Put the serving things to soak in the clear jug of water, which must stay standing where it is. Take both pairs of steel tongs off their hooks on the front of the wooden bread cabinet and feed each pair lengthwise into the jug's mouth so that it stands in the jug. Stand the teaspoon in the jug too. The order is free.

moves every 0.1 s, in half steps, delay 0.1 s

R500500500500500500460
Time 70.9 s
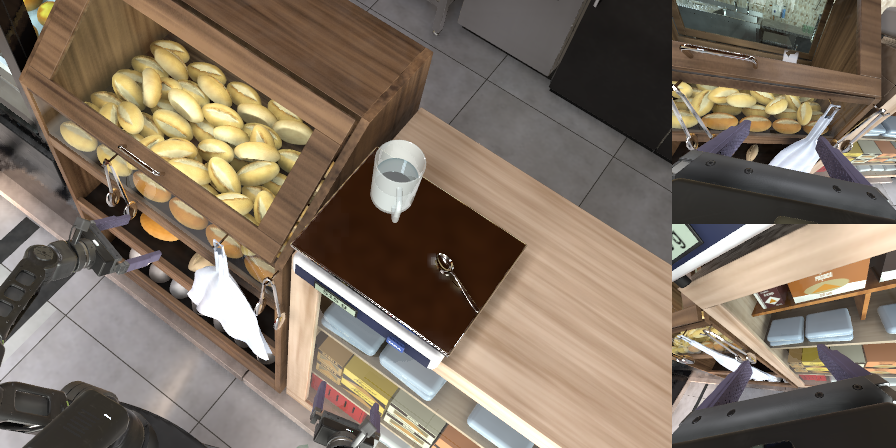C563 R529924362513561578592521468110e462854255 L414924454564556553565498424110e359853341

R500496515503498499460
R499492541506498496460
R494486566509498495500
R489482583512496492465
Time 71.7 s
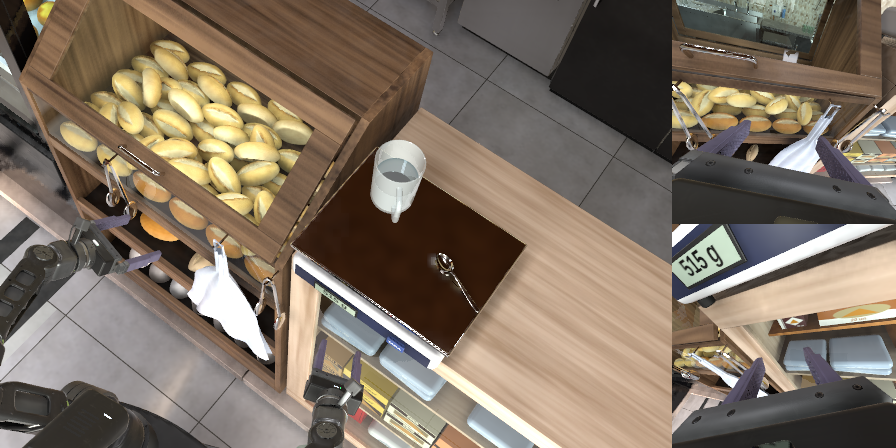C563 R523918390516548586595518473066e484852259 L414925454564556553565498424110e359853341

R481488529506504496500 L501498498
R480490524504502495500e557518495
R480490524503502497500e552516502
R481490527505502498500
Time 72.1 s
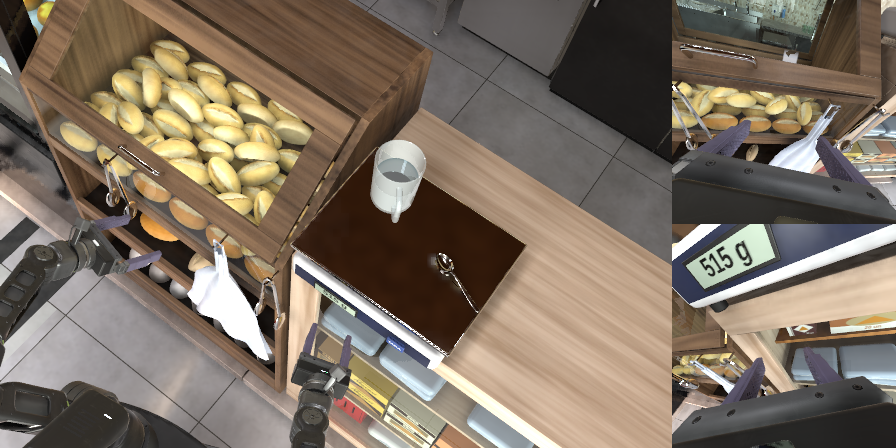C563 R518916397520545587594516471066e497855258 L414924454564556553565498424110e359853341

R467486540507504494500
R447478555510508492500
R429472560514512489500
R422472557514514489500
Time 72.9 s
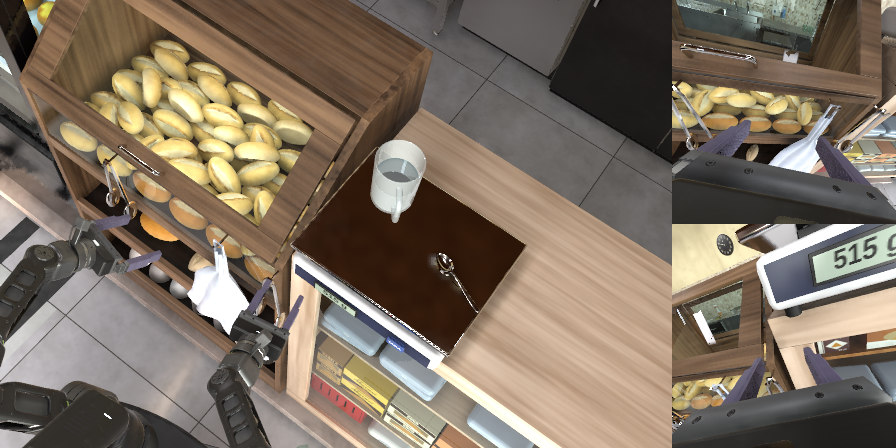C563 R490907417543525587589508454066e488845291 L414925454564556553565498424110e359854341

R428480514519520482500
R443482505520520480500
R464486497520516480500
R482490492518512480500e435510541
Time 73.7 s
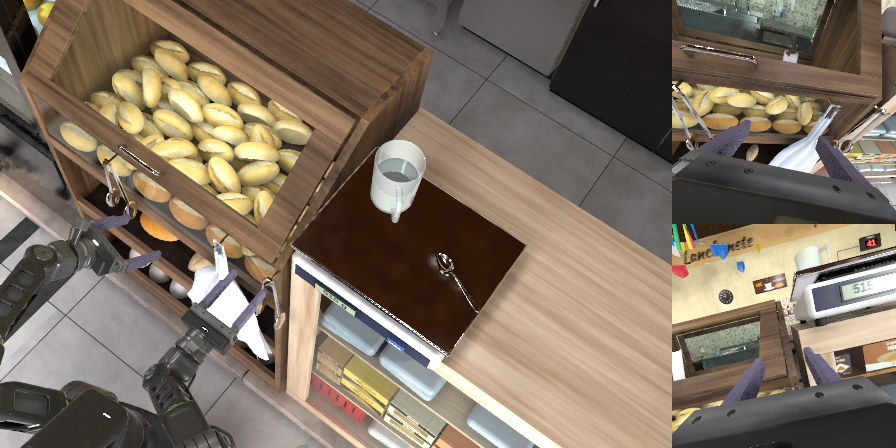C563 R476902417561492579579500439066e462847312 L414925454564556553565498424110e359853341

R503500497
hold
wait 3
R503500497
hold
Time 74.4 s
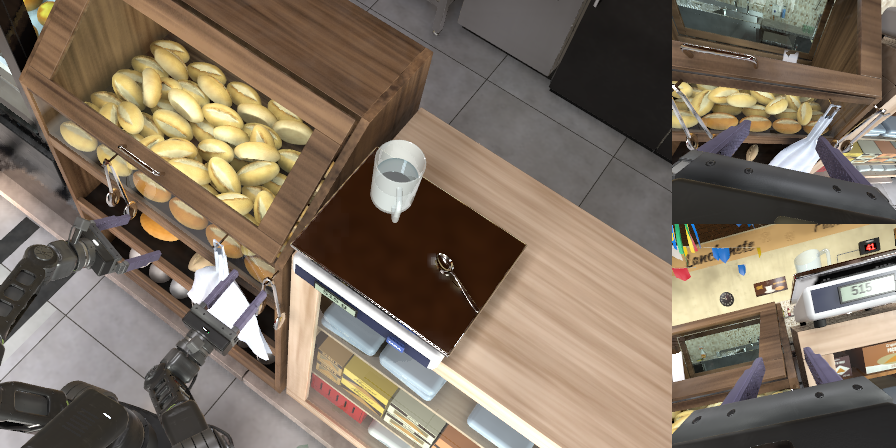C563 R477903417561491579579500439066e462847312 L414925454564556553565498424110e359853341

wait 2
L501500498
R502506496e498508499 L501508498e500508500
R502520496e498520499 L503518499e500520500
R501532498e500534500 L503530499e500534500
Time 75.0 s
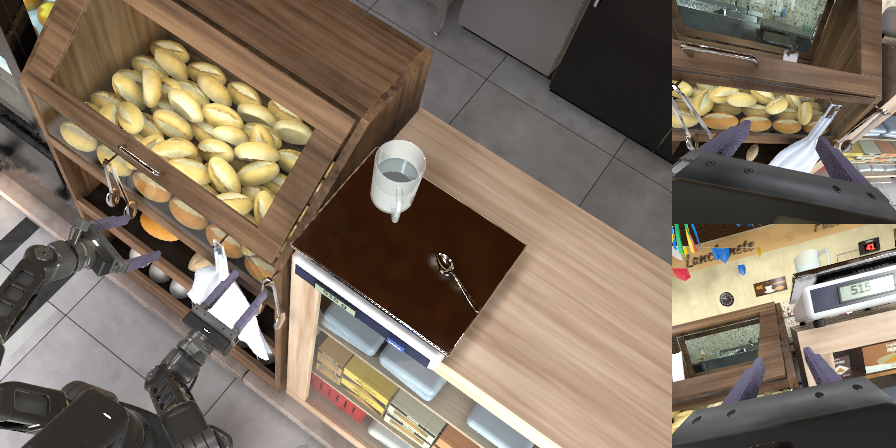C563 R477904417561491579579500439066e462849312 L413926454564556553565498424110e359856341

R503540499e498542504 L501540498e500540500
R503550499e494544508 L501550498e498542504
R501550498e495544506 L503548499e498540504
R501542498e499542502 L503542497e500542500
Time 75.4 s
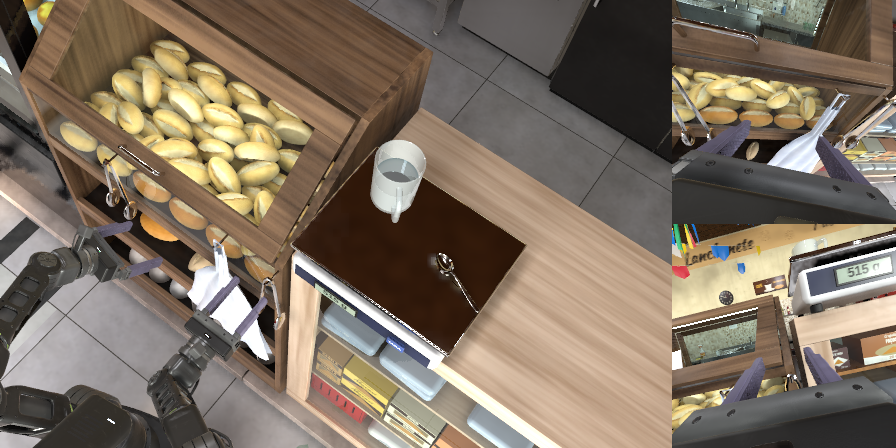C563 R477914417561491579579500439066e461859313 L414936454564556553565498424110e358865342

R502536496e503540499 L502538496e501540498
R502538496e500540500 L501538498e500540500
R503540499e499540502 L501538498e500540500
R503538499e499540502 L501538498e500540500
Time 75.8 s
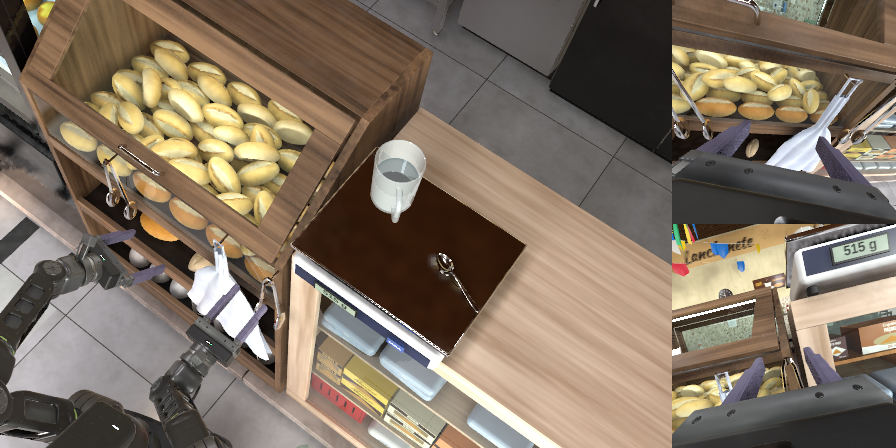C563 R477925417561491579579500439066e461868313 L414947454564556553565498424110e358874342

R501538498e500540500 L501538498e500540500
R501538498e500540500 L501538498e500540500
R501538498e500540500 L501538498e500540500
R501536498e500540500 L501536498e500540500
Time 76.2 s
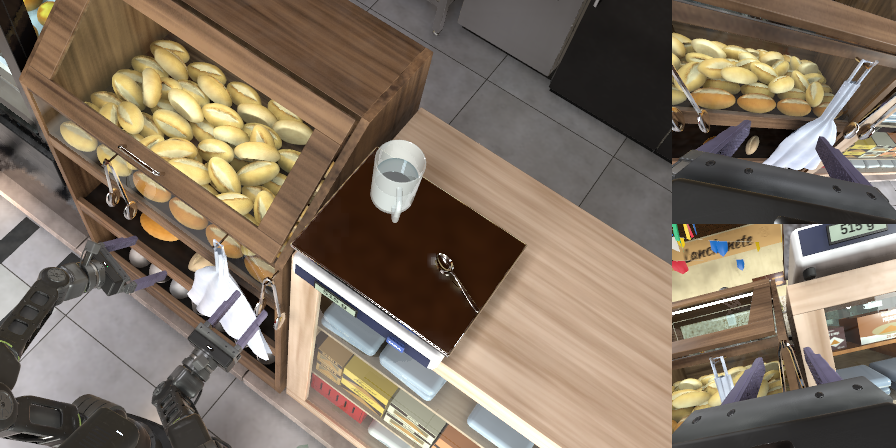C563 R477932417561491579579500439066e461877313 L414954454564556553565498424110e358883342

R501536498e501540498 L501536498e501540498
R501536498e501540498 L501534498e501540498
R503530499e504538495 L503530499e502540496
R503520499e505530494 L503520499e503530497
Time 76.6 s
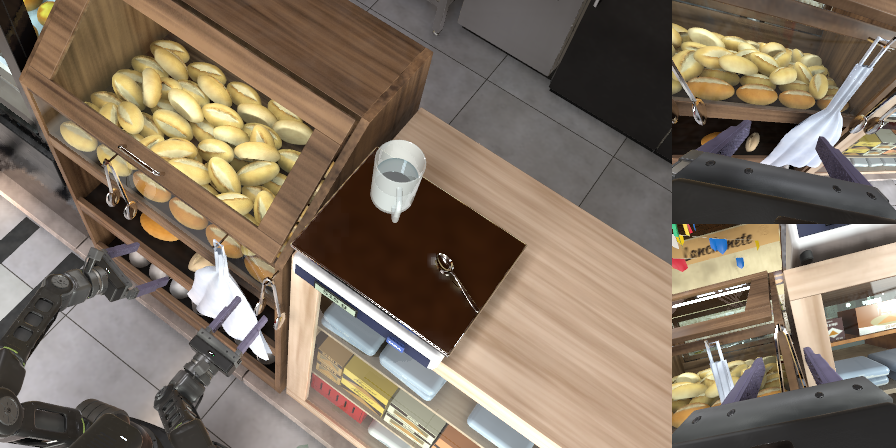C563 R477941417561491579579500439066e462886312 L414963454564556553565498424110e358892342

Le503514497
hold
hold
hold
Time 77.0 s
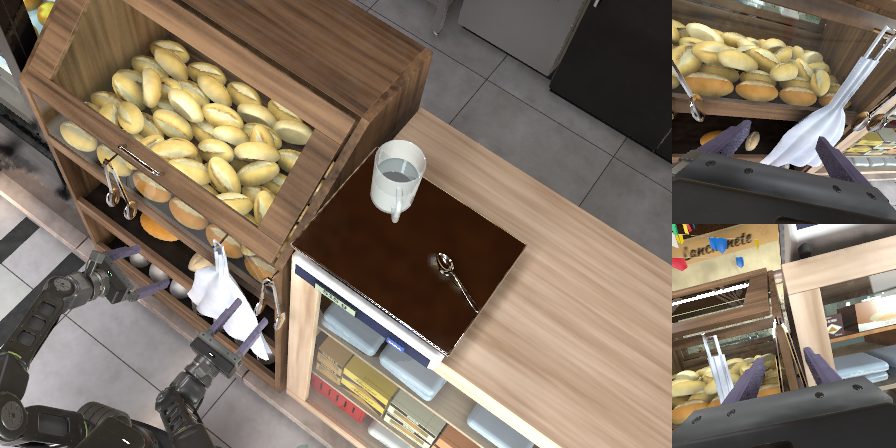C563 R477942417561491579579500439066e462887312 L414964454564556553565498424110e359893341

hold
R514500513e493502506
R527498532e484504510
R536496542e479508512
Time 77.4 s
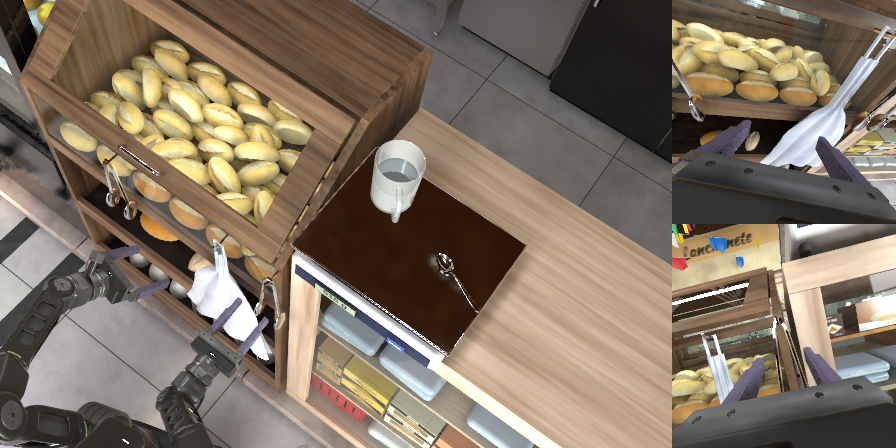C563 R480942421561491579579500439066e461888313 L414964454564556553565498424110e359893341

R537496545e484510517
R536496542500500500500
R530496536
R523496526
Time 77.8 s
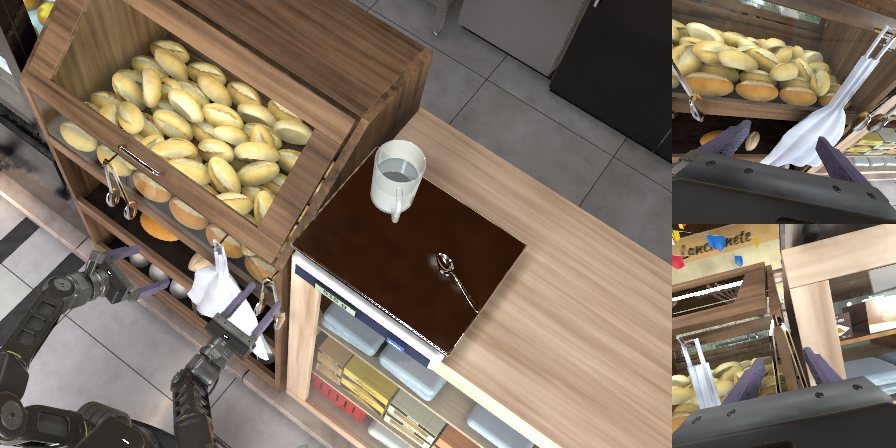C563 R487942430561491578579500438066e459890317 L414965454564556553565498424110e359893341

R517496516
R507498508
hold
hold
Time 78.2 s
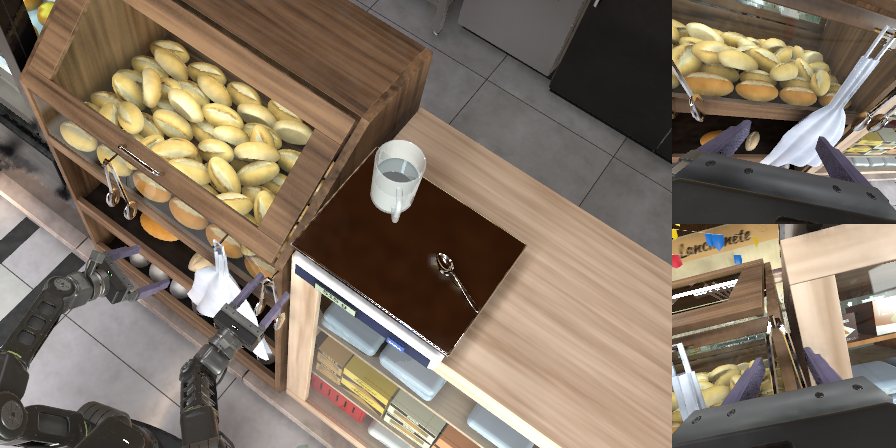C563 R489941433561491579579500439066e460890319 L414965454564556553565498424110e359893341

R502498496500500500496
hold
hold
hold
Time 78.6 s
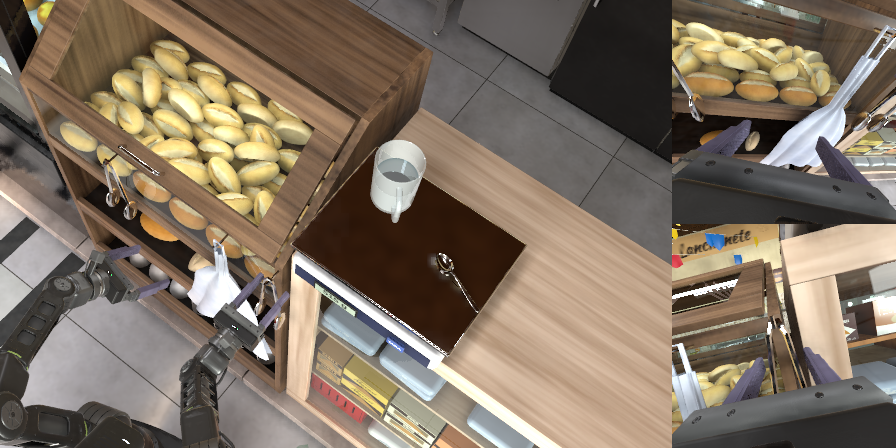C563 R489941433561491579579500439062e460890318 L414965454564556553565498424110e359893341

R501500498500500500496
hold
R501500498500500500496
hold
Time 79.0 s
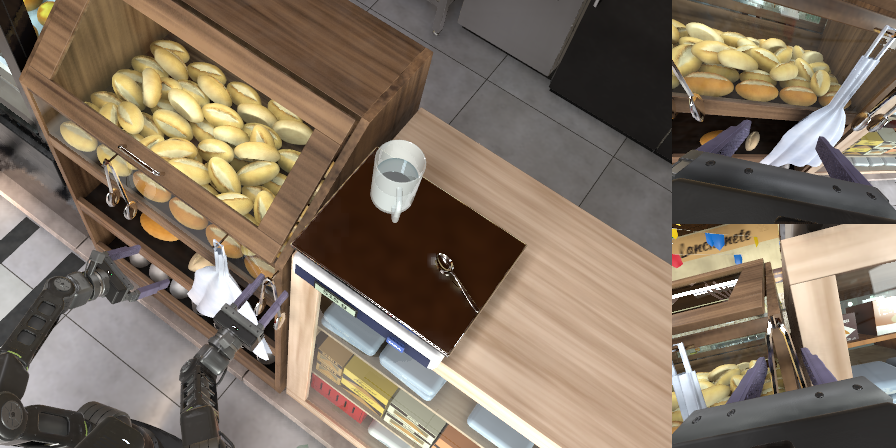C563 R489941433561491579579500439054e460890318 L414965454564556553565498424110e359893341

R501498498502500501496
hold
R503500499500500500496
hold
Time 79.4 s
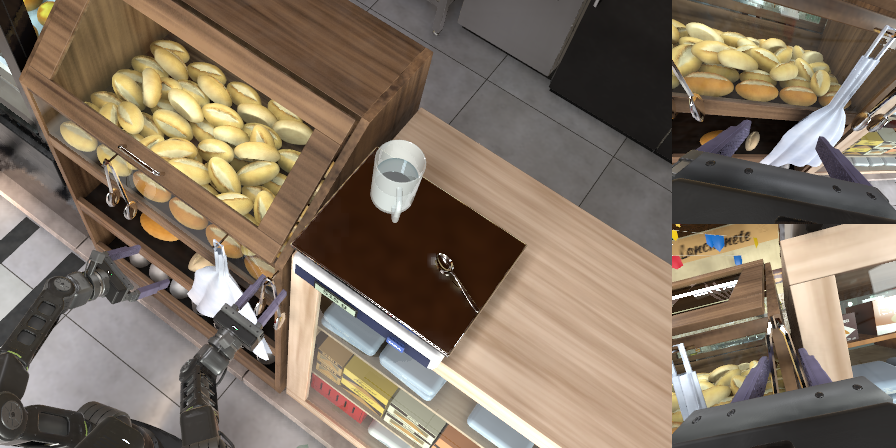C563 R489941433561491579579500439047e460890319 L414965454564556553565498424110e359893341

R501500498500500500496
hold
R501498498500500500496
hold
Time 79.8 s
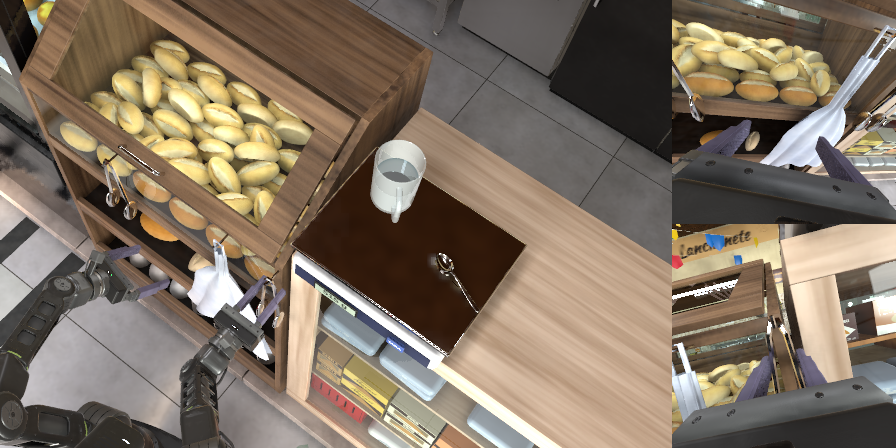C563 R489941433561491579579500439040e460890319 L414965454564556553565498424110e359893341

R501498498500500500496
hold
R501498498500500500496
hold
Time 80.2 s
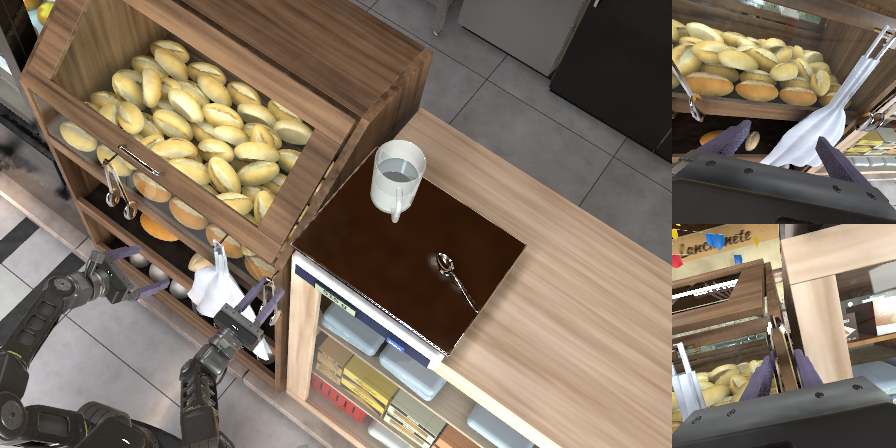C563 R489941433561491579579500439034e460890319 L414965454564556553565498424110e359893341

R501500498500500500496
hold
R501498498502500501496
hold
R501498498500500500496
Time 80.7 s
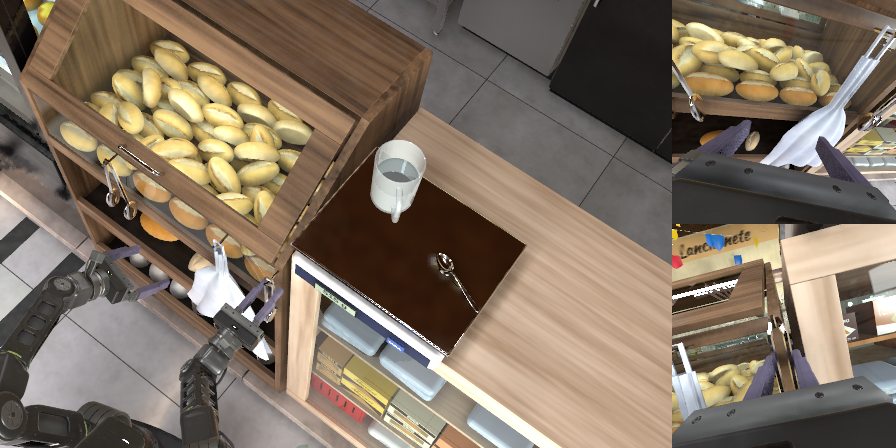C563 R489941433561491579579500439030e460890319 L414965454564556553565498424110e359893341

hold
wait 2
R501486498
R502472496
R502470496
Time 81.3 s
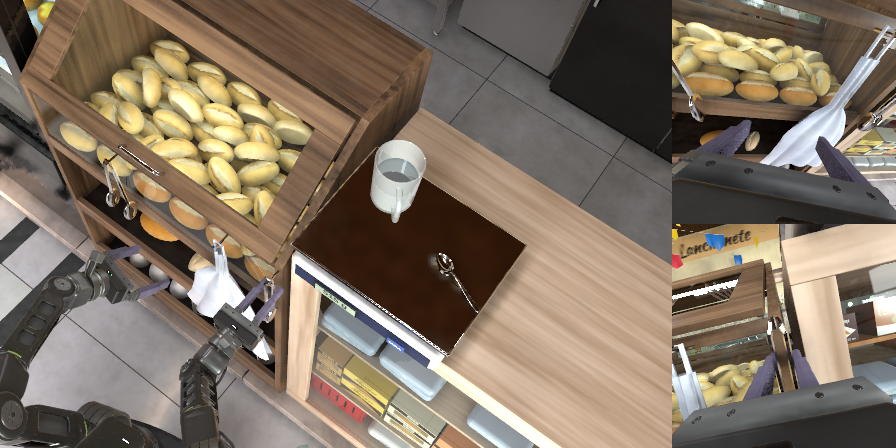C563 R489939433561491579579500439030e461889317 L414965454564556553565498424110e359893341

R500474496
R491482485
R480490471
R469496457
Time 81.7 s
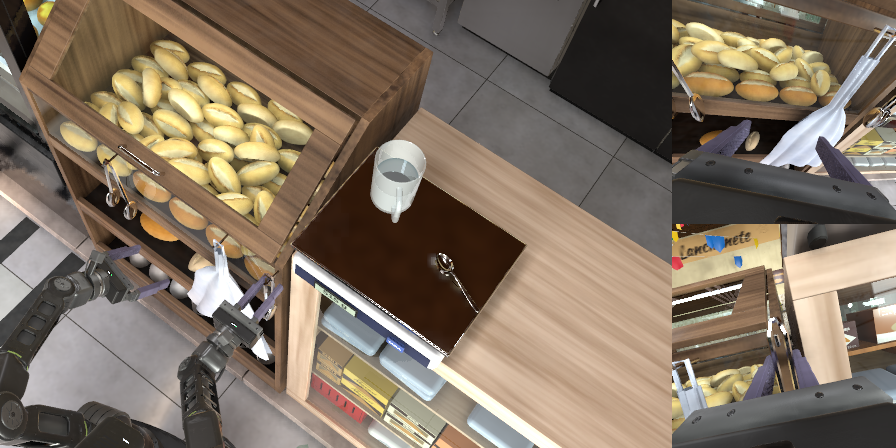C563 R487934430561491579579500439030e463887313 L414965454564556553565498424110e359893341

R462496448e492492468
R457488441e487492457
R457484441e481494450
R474490460e484498467 L501498498
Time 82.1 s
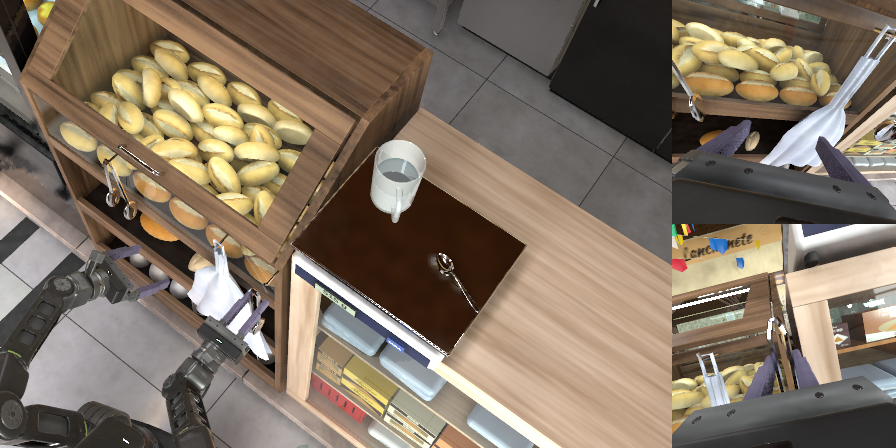C563 R478933419561491579579500439030e461886303 L414965454564556553565498424110e359893341

R493496486
hold
hold
R501498498
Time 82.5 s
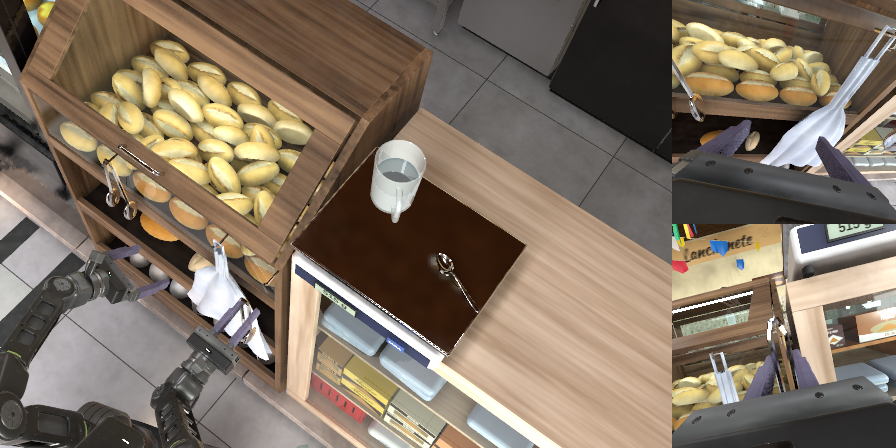C563 R476932416561491579579500439030e460886302 L414965454564556553565498424110e359893341

R501492498 L501492498
R501484498e500486500 L501482498e498486499
R502474496e497472501 L501472498e497472501
R501464498e497462501 L501464498e499462502
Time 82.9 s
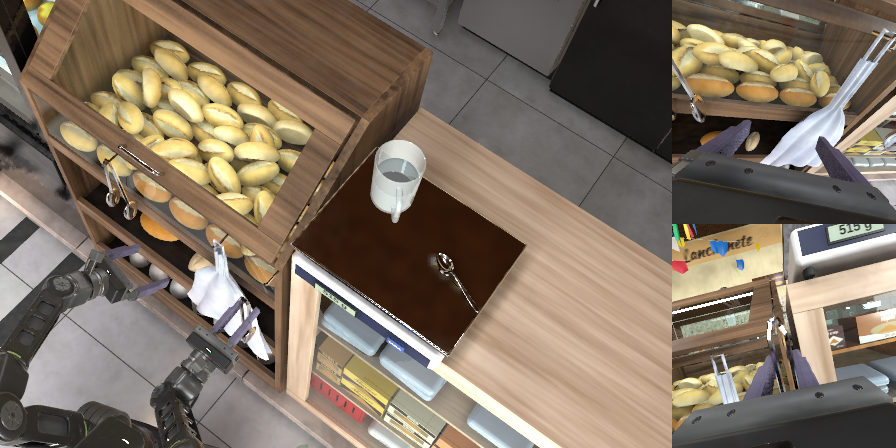C563 R476930416561491579579500439030e460882302 L414962454564556553565498424110e359890341

R503456499e503460499 L503456499e503460499
R503448499e509458495 L503448499e504460495
R502452496e505460498 L501452498e502460496
R501458498e497460501 L501458498e500460500
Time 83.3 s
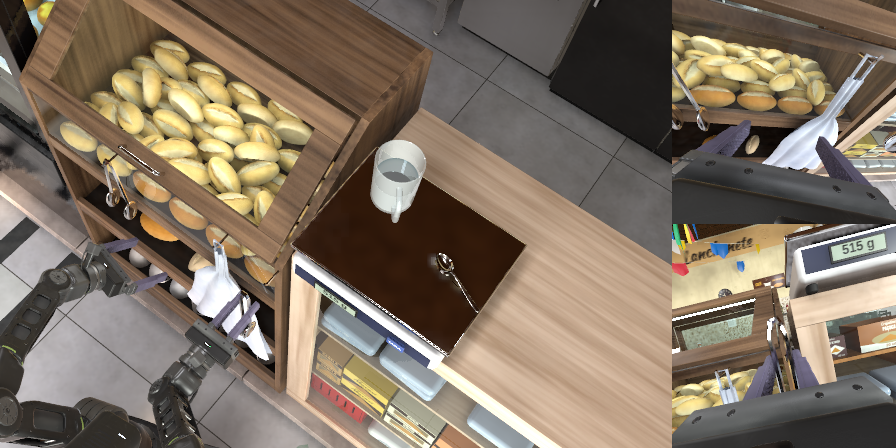C563 R476919416561491579579500439030e461873301 L414952454564556553565498424110e359881340

R501460498e497460501 L501462498e499460502
R501460498e500460500 L503460497e500460500
R503458497e500460500 L503458497e501460498
R503460499e499460502 L501460498e500460500
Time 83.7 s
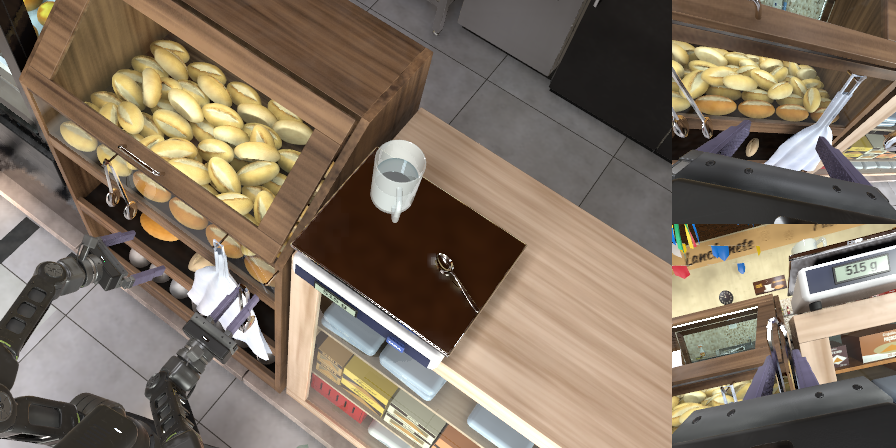C563 R476909416561491579579500439030e461864301 L414942454564556553565498424110e359872341

R501460498e499460502 L501458498e500460500
R501458498e500460500 L501456498e500460500
R502460496e499460502 L501460498e499460502
R501458498e500460500 L503458499e500460500
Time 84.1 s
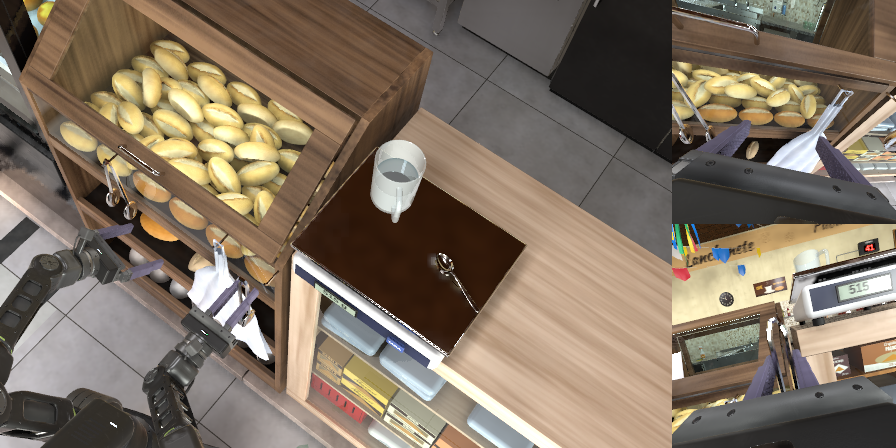C563 R476901416561491579579500439030e461855301 L413934454564556553565498424110e359863341

R503460499e497460501 L503460499e500460500
R503460497e500460500 L501460498e500460500
R501458498e500460500 L501458498e500460500
R501460498e499460502 L501458498e500460500
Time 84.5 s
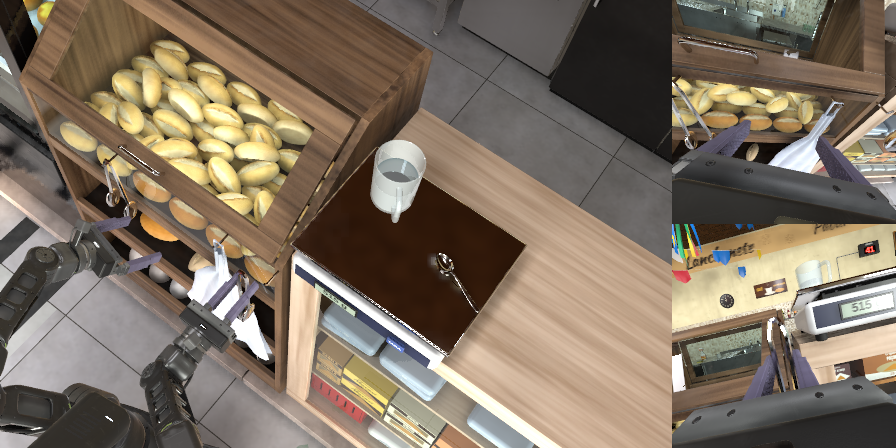C563 R476891416561491579579500439030e461846301 L413924454564556553565498424110e359854341

R501462498e499460502 L503460499e500460500
R503460497e500462500 L503462497e500462500
R503464497e497462501 L503464497e497462501
R501472498e490462507 L501472498e496462505
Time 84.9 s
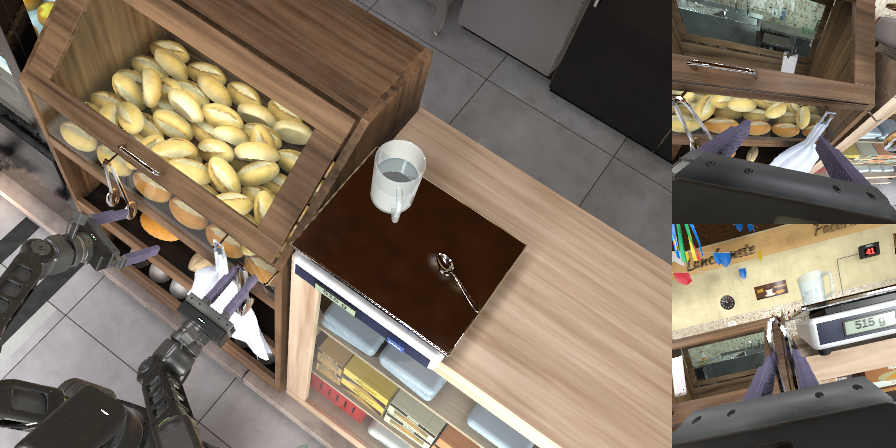C563 R476884416561491579579500439030e461837301 L414916454564556553565498424110e359845341

R501482498e493476506 L501482498e498474505
hold
hold
hold
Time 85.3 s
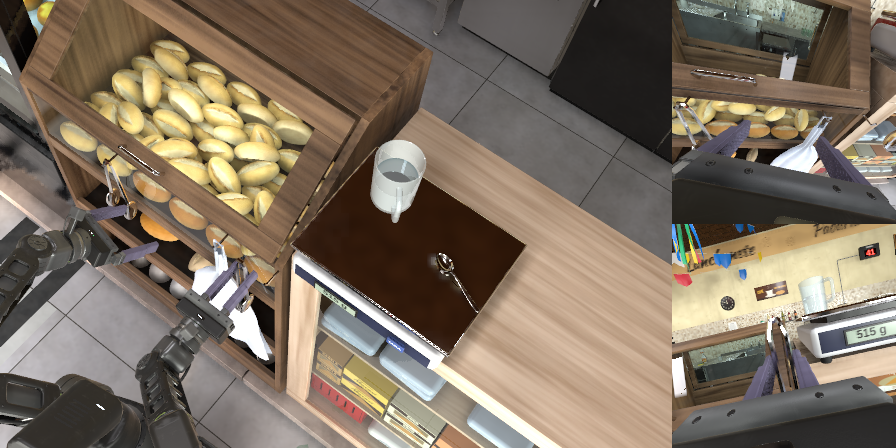C563 R476881416561491579579500439030e460834302 L414913454564556553565498424110e359842341

hold
hold
R509476509501502503500
R517452521500502504500
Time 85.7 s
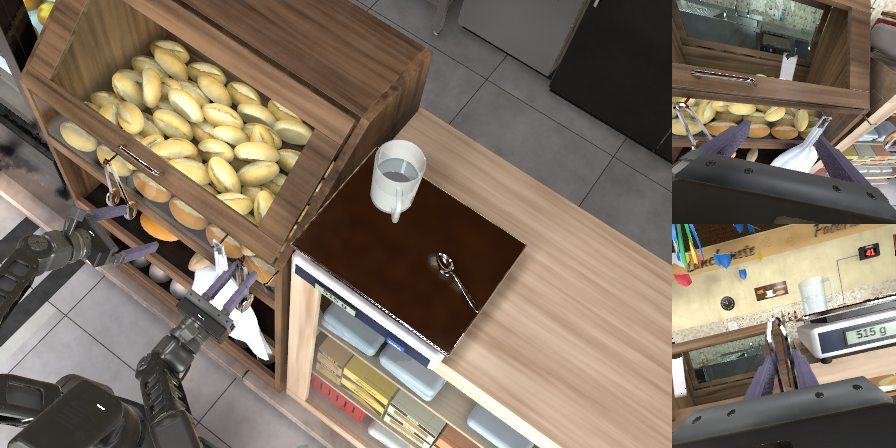C563 R476880417561491579579500439030e461834302 L414913454564556553565498424110e359842341

R524432529500502504500
R527416532502502505500
R529410533502502505500
R533408533502502505500
